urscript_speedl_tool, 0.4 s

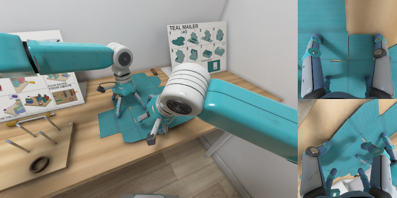R 19 301 236, -20 88 43, -34 -48 81, 93, tips 0 -56 123, 50 0 123, 0 50 123, -50 0 123. L -93 344 338, 1 100 -1, -93 1 37, 126, tips 0 80 119, 81 0 119, 0 -80 120, -81 0 118. Base. Head 1 43. Camera 1170, 0 68 73, 100 0 0

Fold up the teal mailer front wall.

speedl(in_tool([0.002, 0.022, -0.032, -0.15, 0.00, -0.01]), a=5) # right
rq_move(135) # right
set_thumb([0.000, 0.011, -0.002]) # right
set_index([0.000, 0.000, 0.000]) # right
set_middle([0.000, 0.000, 0.000]) # right
set_ring([0.000, 0.000, 0.000]) # right
speedl(in_tool([0.001, -0.001, 0.002, 0.00, 0.00, 0.00]), a=5) # left
rq_move(0) # left
set_thumb([0.000, 0.000, 0.000]) # left
set_index([0.000, 0.000, 0.000]) # left
set_middle([0.000, 0.000, 0.000]) # left
set_ring([0.000, 0.000, 0.000]) # left
set_base([0.000, 0.000, 0.000])
set_head([0.00, 0.00])
